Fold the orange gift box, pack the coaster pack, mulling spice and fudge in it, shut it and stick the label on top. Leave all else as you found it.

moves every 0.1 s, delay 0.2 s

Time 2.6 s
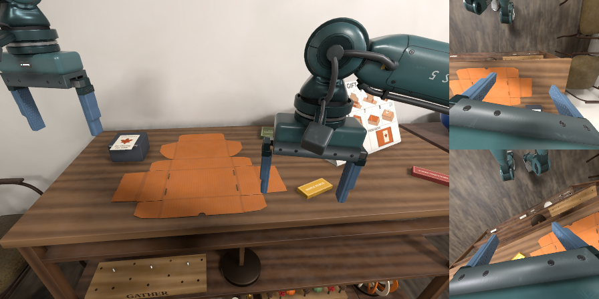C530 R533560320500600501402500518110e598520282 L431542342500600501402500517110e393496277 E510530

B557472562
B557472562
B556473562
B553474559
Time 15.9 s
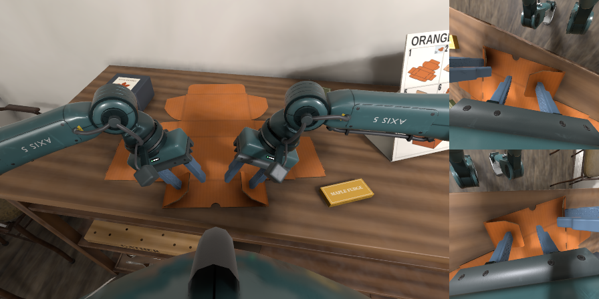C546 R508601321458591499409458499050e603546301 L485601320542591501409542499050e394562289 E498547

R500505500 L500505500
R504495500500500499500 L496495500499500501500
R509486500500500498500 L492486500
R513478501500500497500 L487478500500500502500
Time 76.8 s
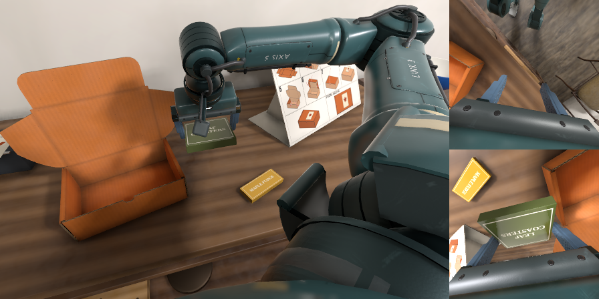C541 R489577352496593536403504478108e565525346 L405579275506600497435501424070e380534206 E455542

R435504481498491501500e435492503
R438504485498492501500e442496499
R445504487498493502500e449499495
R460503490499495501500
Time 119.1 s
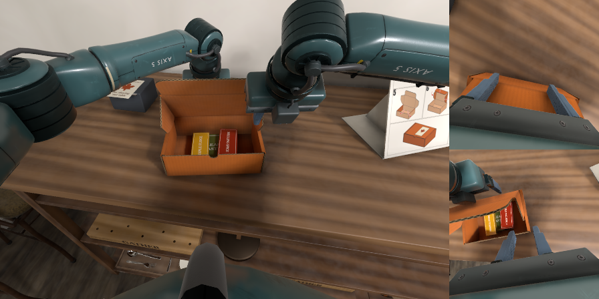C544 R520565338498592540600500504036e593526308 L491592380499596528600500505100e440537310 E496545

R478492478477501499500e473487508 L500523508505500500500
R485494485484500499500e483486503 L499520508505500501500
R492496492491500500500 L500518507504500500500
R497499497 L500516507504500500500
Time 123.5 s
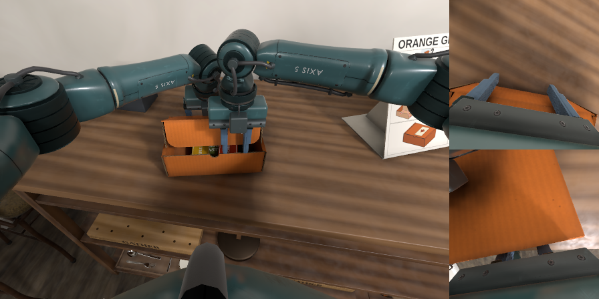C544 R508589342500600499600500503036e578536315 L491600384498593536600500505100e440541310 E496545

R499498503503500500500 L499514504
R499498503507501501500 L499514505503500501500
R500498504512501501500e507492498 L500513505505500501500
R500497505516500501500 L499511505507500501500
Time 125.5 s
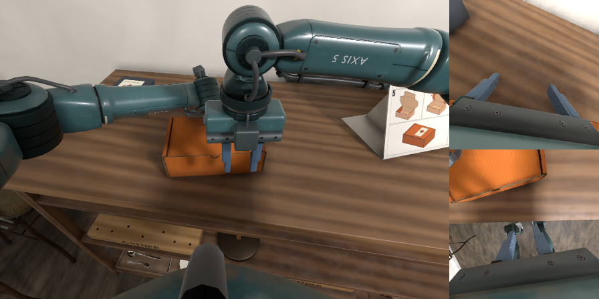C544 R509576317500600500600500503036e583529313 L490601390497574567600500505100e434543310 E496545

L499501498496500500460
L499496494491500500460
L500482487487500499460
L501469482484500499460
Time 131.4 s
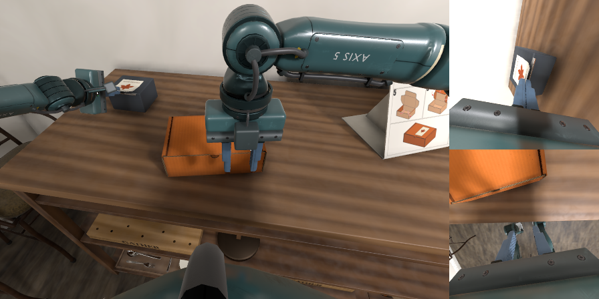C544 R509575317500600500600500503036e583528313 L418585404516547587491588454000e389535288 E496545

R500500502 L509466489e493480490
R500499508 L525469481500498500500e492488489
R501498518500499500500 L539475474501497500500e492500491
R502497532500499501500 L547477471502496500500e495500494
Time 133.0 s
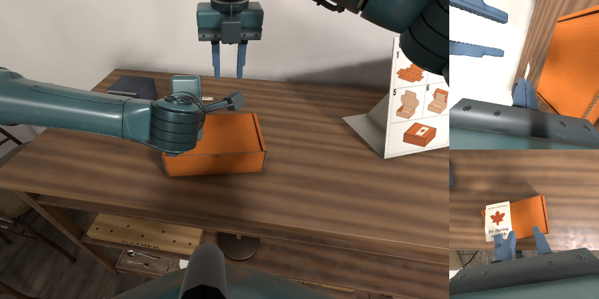C544 R503555365500599510600500504036e564515314 L487567357498539592500592461000e412528303 E496545

R492517514 L519508488e530487505
R495508507 L508504495e512495502
R498503502501500500500 Le505497500
R499501500
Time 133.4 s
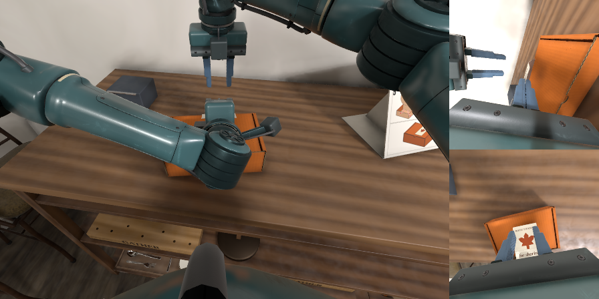C544 R499565373500599513600499505036e553521316 L499572350495537593501593463000e430526308 E496545

L500500500500500500500
R500501500 L500501500
R501510498 L502507500e505499501
R502520496 L503513501500499500500e512495501
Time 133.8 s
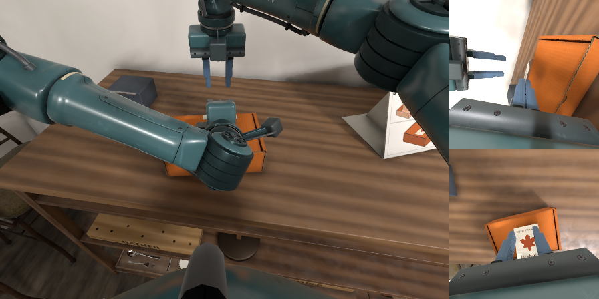C544 R498565374500599514600499505036e553521316 L499572350495537593502593463000e432525308 E496545

R502526495 L503517501e514494501
R502529495 L503519499e515496501
R502530494500499501500 L501518498e511501501
R503530494 L500518497
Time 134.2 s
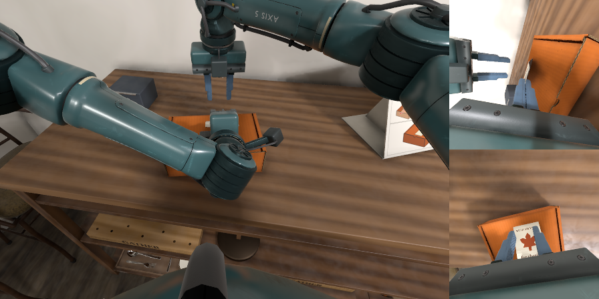C544 R499574372500599514600499505036e556525317 L500578350494537593502593463000e436524309 E496545

R502524496 L501516496499500500500
R500518498 L500513497
R500516499 L500508498
R500514500
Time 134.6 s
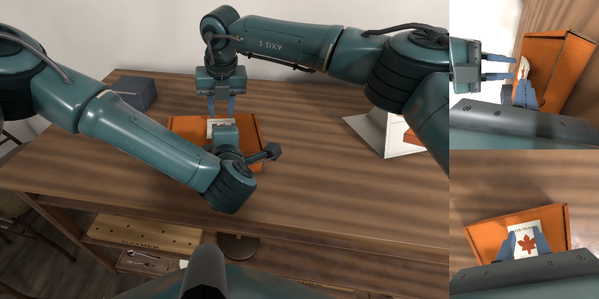C544 R500586370499599514600500505036e560531317 L500586349494537593502593463000e439526309 E496545

R500508500
hold
R500502500
hold
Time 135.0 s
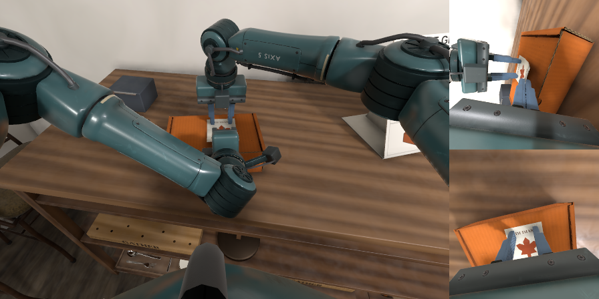C544 R500590370499599514600500505036e561533318 L500587349494537593502593463000e440528310 E496545

L500500500500500500512
R500504500
R500506500 L500500499
L500499492
L501498485e508491499
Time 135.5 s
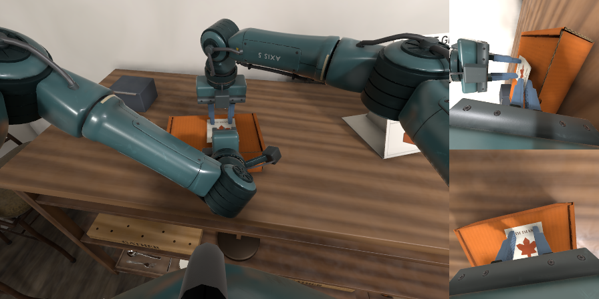C544 R500590370499599514600500505036e561533318 L500587349494537593502593463009e440528310 E496545

R500507500 L502496482e513484498
R500508500 L502494480e515481497
L501490475498500500500e517475494
L501487473497499500500e515471493
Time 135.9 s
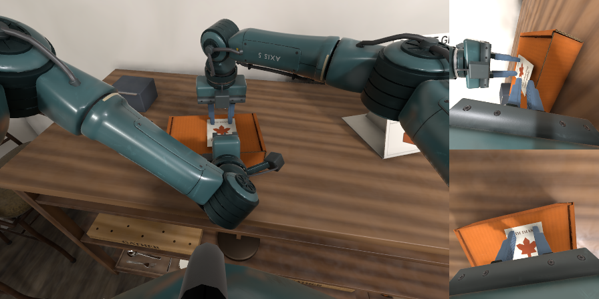C544 R500590370499599514600500505036e561533318 L501586343494537593502593463012e443524310 E496545

L501488477e512480494
R500507500 L501491484498500500500
R500504500 L501496492
R500500498
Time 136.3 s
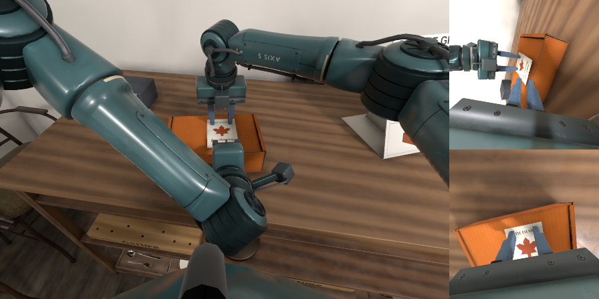C544 R500590370499599514600500505036e561534318 L501580331494540592502592460012e449514307 E496545

R501496490
R501494481
R501498477 L500499500
R501506477
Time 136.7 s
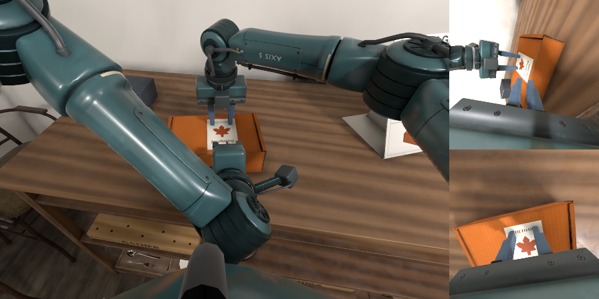C544 R500590368499599514600500506036e562533317 L502580329494541591502591459012e450513306 E496545

R501509486
R501509496
R500508499
hold
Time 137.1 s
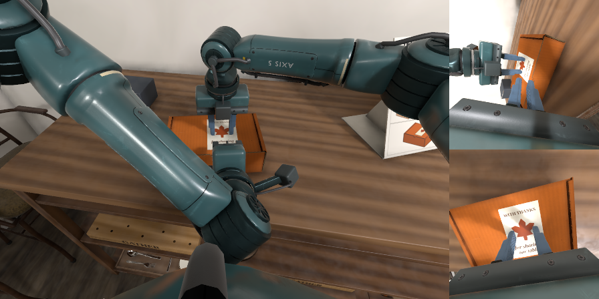C544 R500590359499599515600500505036e568533317 L501579330494541591502591459012e449513306 E496545

R500504499
R500500498
R501497490
R502494481
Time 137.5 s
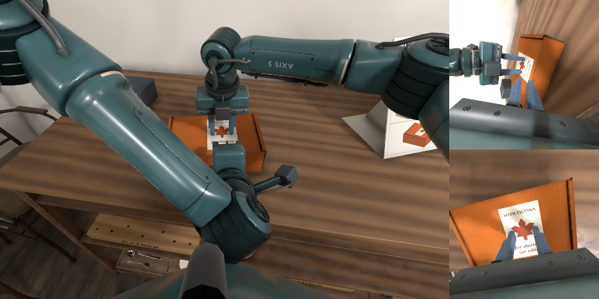C544 R500590360499599515600500505036e567533317 L501579330494541591502591459012e450513306 E496545

R502498478
R501505480
R500510487
R500509496
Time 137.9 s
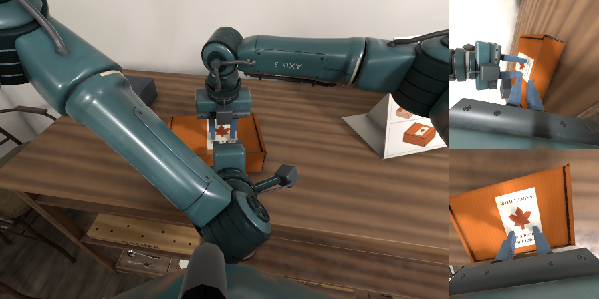C544 R501589353499599514600500506036e571532316 L501579330494541591502591459012e449513306 E496545

R500508499
hold
hold
hold
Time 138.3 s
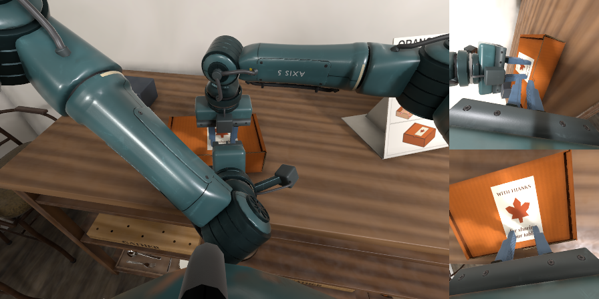C544 R501591350499599515600500505036e572532316 L501579330494541591502591460012e450513307 E496545

hold
L500501501
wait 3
R500499499499500500540 L492499499497500499540
R500487498499500500540 L483497498494500497540
R499471498500500500540 L472494497491501496540
R502460497500500500532 L463492496488502495540
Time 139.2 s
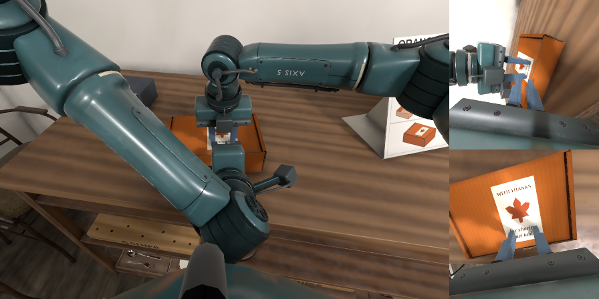C544 R501590349499599514600500505039e572532316 L500580329494542590503591458012e447513306 E496545

R515458494 L454491495484501494540
R530460490 L450490494482501494540e416487464
R541467488 L454490494484501494532e423491456
R544475488 L461492495486501495500
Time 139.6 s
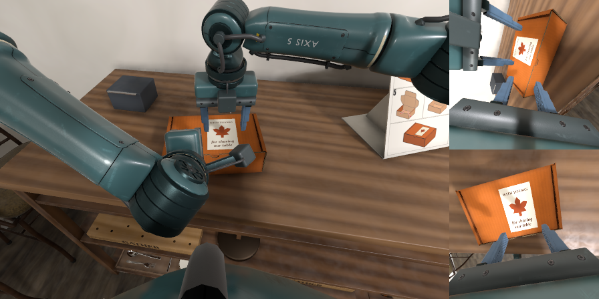C544 R506573347499599514600500505079e579523313 L481576327500561579509579439052e412506296 E496545

R536483491 L472494496490500496500
R524490494 L482496497494500497500
R512495497 L491498500497500499500
L497500501
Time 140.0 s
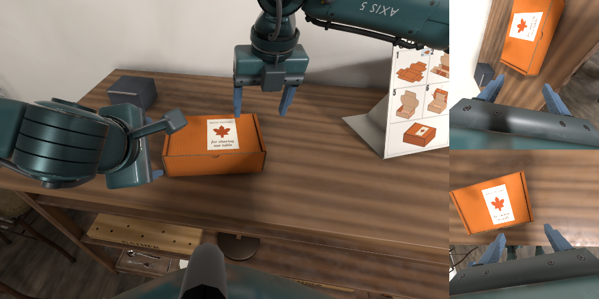C544 R521563342499599514600501505080e591520308 L467573325506574567513566426080e393506283 E496545

hold
hold
hold
hold
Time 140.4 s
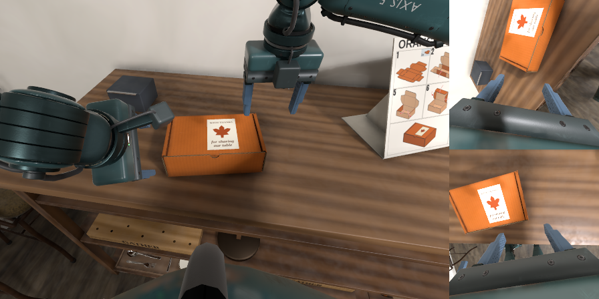C544 R524562342499599514600500505080e593520307 L465572325507576565514564424080e390507280 E496545

hold
hold
hold
hold
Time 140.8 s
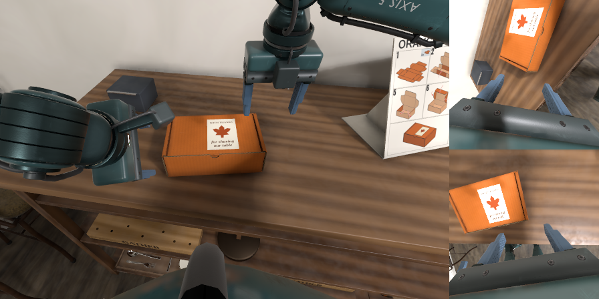C544 R524562342499599514600500505080e593520307 L465572325507576565514564424080e390507280 E496545

hold
hold
hold
hold
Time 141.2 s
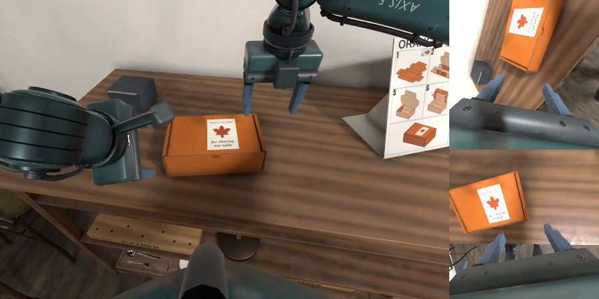C544 R524562342499599514600500505080e593520307 L465572325507576565514564424080e390507280 E496545

done
